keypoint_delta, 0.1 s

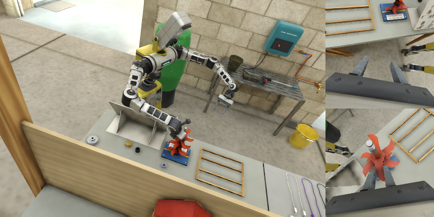R 274 943 809, 36 87 35, 69 0 -72, 22. L 606 950 1117, -32 87 -38, -77 0 64, 60. Base. Camera 1169, 12 66 74, 98 -18 0

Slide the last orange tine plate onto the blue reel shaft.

R500500500474500527526500473 L500500500 B500500500
